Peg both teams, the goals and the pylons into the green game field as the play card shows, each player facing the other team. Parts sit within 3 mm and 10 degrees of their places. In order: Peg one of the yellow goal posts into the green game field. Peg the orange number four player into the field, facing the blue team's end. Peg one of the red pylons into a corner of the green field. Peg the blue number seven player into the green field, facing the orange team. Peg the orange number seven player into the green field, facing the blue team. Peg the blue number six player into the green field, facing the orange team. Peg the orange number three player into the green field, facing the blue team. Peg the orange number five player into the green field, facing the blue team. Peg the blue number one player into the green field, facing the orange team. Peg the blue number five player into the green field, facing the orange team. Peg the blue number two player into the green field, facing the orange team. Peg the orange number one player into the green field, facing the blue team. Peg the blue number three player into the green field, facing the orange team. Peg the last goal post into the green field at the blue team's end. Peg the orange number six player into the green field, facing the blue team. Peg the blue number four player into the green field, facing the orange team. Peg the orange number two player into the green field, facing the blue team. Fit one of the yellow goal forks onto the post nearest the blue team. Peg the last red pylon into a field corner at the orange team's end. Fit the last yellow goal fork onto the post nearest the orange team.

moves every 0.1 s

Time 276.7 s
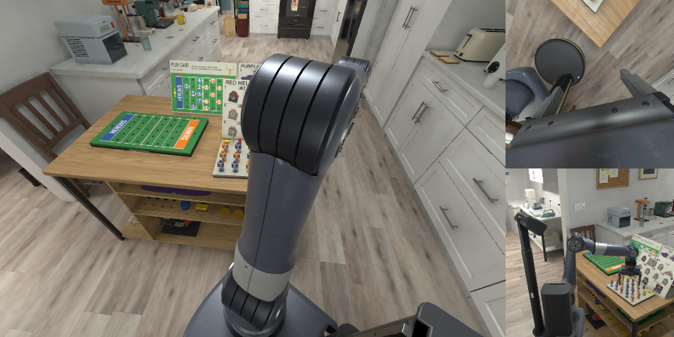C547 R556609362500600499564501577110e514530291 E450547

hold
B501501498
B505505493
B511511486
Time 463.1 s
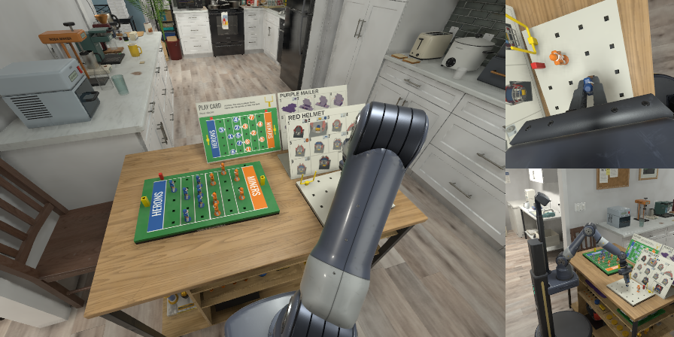C544 R602659385531594512536500407014e556550317 E486544

R455469508498490501500
R445478509499488502500
R440487510498487502500
R437494511498486502500
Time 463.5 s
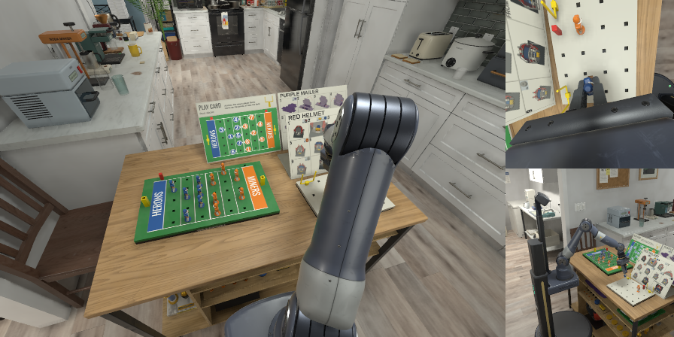C544 R580649389527595514551498414014e546545313 E486544

R437497511498485503500
R437499511499484503500
R437500511499483502500
R436500511499482502500
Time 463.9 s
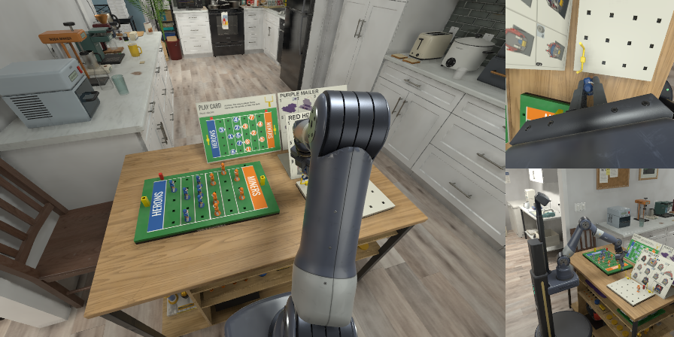C544 R552649394521596518570498429014e536544313 E486544

R437500511499482502500
R437500512500482502500
R437500512501482502500
R437500511501482502500
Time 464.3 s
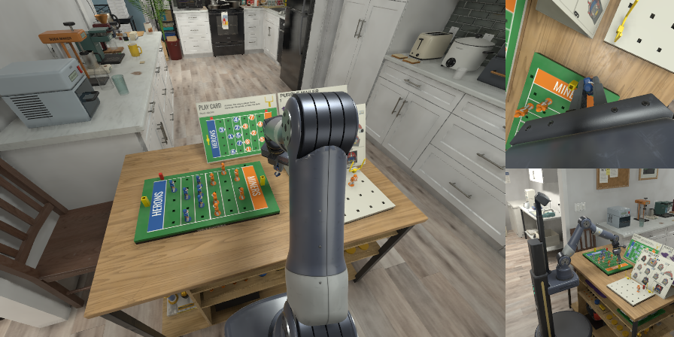C544 R525649399514597522587499450014e526545315 E486544

R438499511501482502500
R438499511501482501500
R437499512501482501500
R438499511502483501500
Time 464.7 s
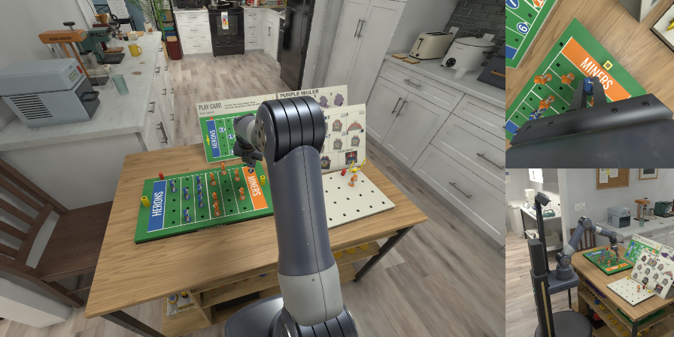C544 R498649404506597526597501475014e516549318 E486544

R438499511502483501500
R437499511503484500500
R437500512503484500500
R438502511503485500500
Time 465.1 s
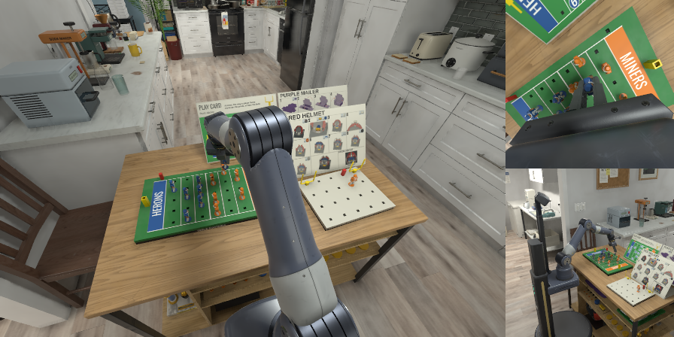C544 R470649409499596529600501500014e505556322 E486544

R439505511503486500500
R443513510503488500500
R449521509502489501500
R465526506502491501500
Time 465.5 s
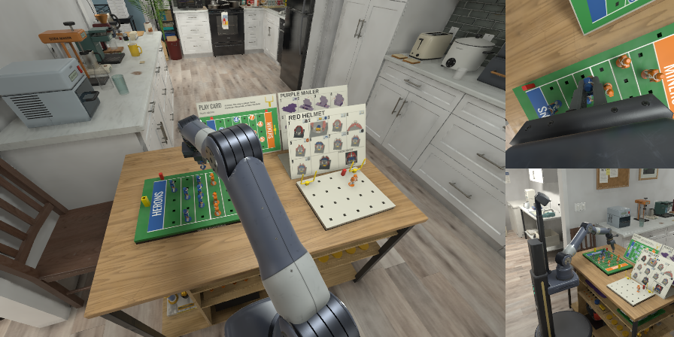C544 R445655413494595532598500518014e492569328 E486544

R480527504502493500500
R493521502
R499514500
R501505499
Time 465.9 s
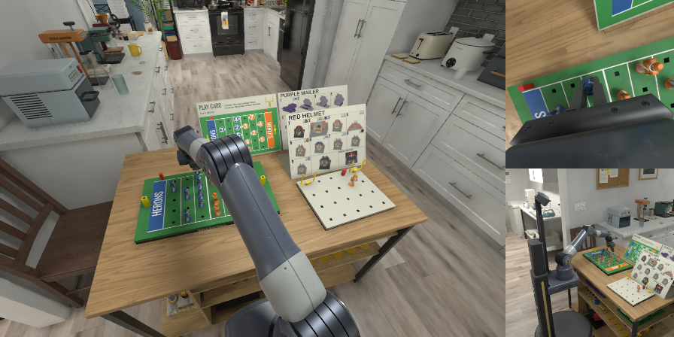C544 R440664414492594533597500524014e489576330 E486544

hold
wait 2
R502499500
R503499500
R503499500
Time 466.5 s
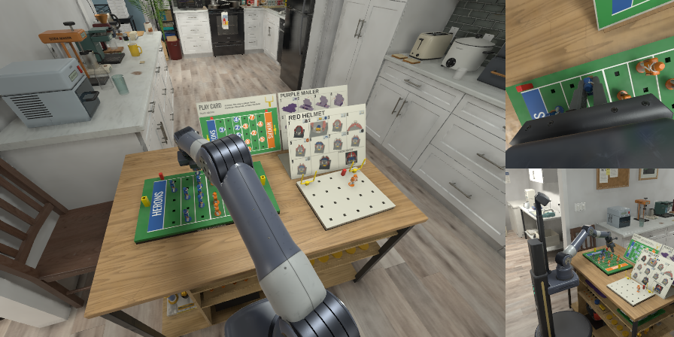C544 R440665414492594533597500524014e489576330 E486544

hold
hold
hold
R502503499
R503508499
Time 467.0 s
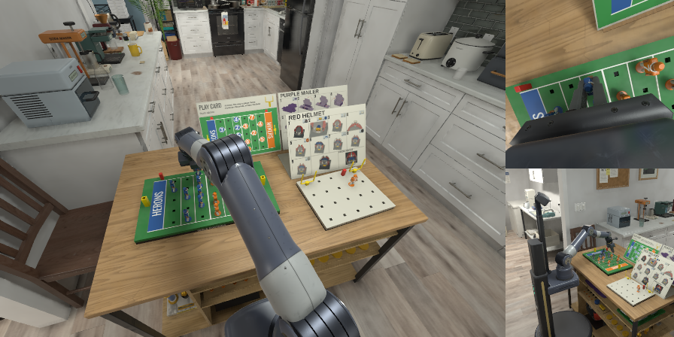C544 R440665414492594533597500524014e489576330 E486544

R502509499
R501507500
R501506500
R501506500
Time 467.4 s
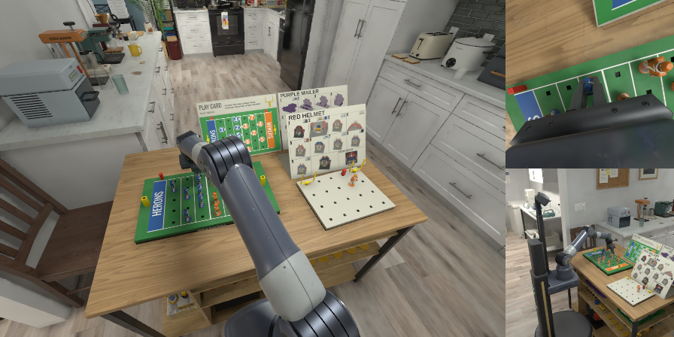C544 R440670414492594533597500524014e488578331 E486544

R502506499
R502506500
hold
hold
hold
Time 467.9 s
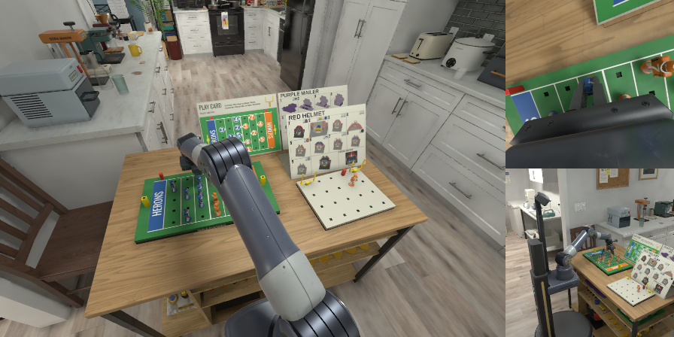C544 R440672414492594533597500524014e488579332 E486544

R502500499500500500515
hold
hold
hold
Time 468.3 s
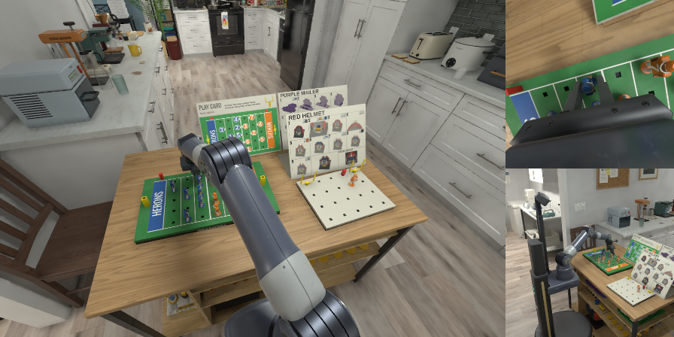C544 R441672414492594532597500524029e488579332 E486544

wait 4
R500499500
hold
hold
R501498499
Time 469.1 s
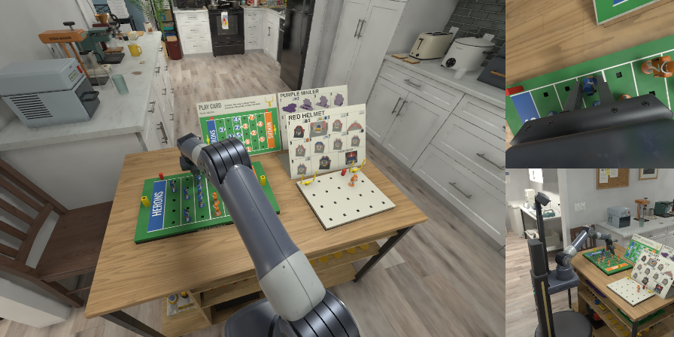C544 R440672414492594533597500524029e488579332 E486544

hold
R501498499
R501493499
R501486499
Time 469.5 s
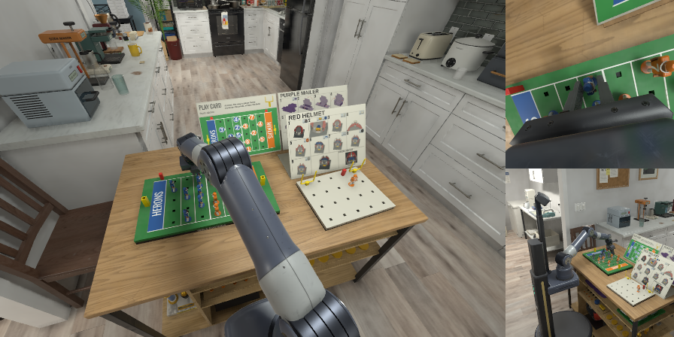C544 R440671414492594533597500524029e488578331 E486544

R502473499
R506464499
R524465498500499500500
R544474497499499499515
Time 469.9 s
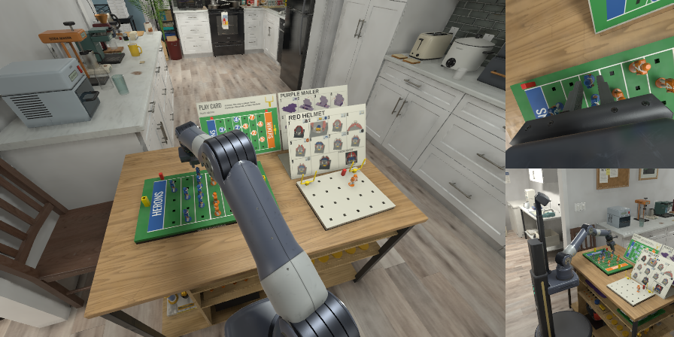C544 R444658414492594533597500525029e492570328 E486544

R557486497
R561495496498500500500
R564499495498499500500
R564499495498499499500
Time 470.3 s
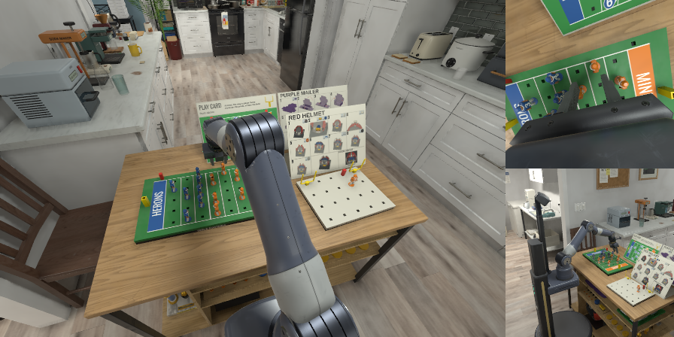C544 R469655413492595530597500526044e505559326 E486544

R565499495
R565500496498499499500
R564500496498499499500
R564500496498499499500
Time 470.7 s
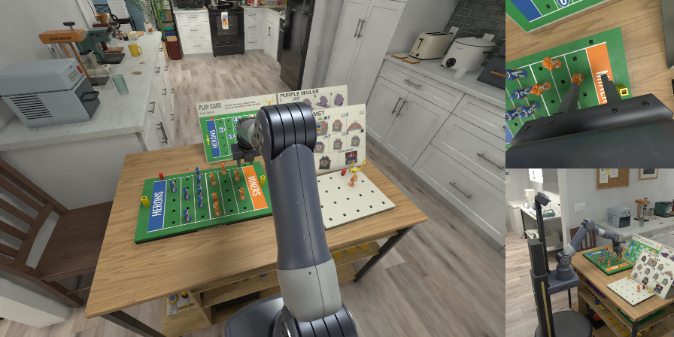C544 R497655411492596528596500527044e519554324 E486544

R563499495498499499500
R563499495
R563499495498500499500
R564500496498499498500
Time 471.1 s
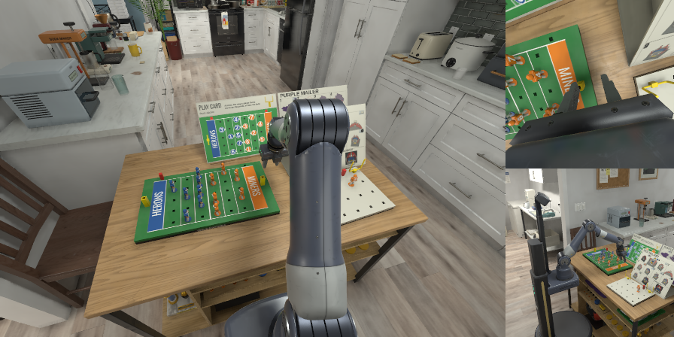C544 R524655410493597525596500528044e531551324 E486544

R563500496498499499500
R564499495498499499500
R563499496498499499500
R564500495498499499500
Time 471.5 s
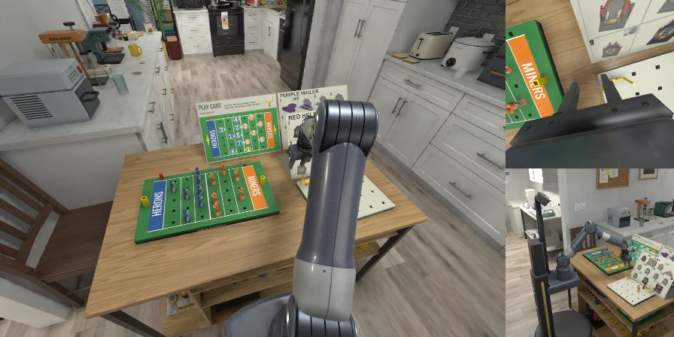C544 R552655408493597522595500530044e543553324 E486544

R563499496498500499500
R563499496498500499500
R563499496498499499500
R562500495
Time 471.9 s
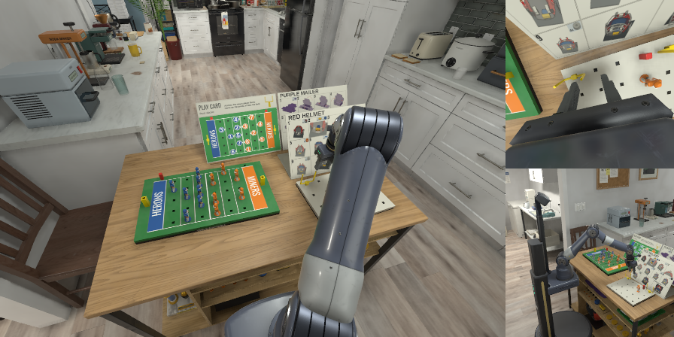C544 R579655407493598519595501531044e556557325 E486544

R563500495499499499500
R561500496
R553500496499500499500
R544501496499500499500
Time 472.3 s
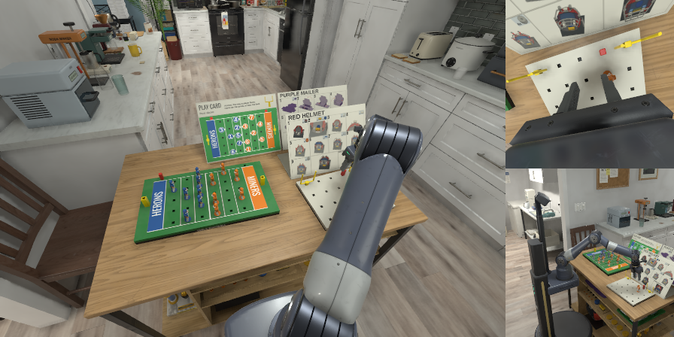C544 R605655405493598517595501532044e569566327 E486544

R529503498
R517504499
R506502499
hold
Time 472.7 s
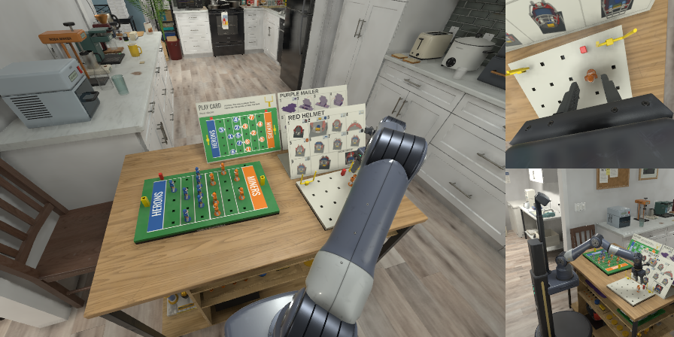C544 R613657405494598517595500533044e574570328 E486544

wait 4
R499499499
hold
hold
R499499500
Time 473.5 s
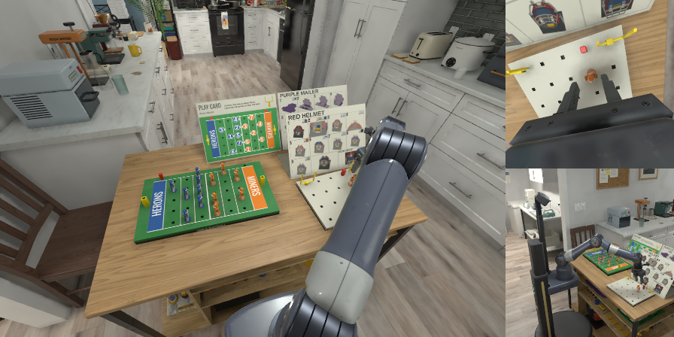C544 R613657405494598517595500532044e574570327 E486544

hold
R499500499
R500504499
R500510499
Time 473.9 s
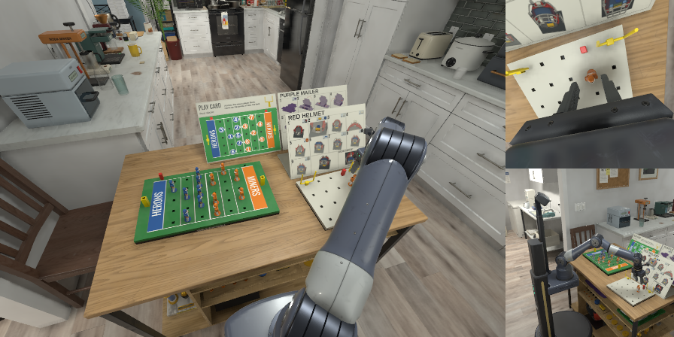C544 R613658405494598517595500532044e574570328 E486544

R501519499
R500525499
R500525499
R500520500
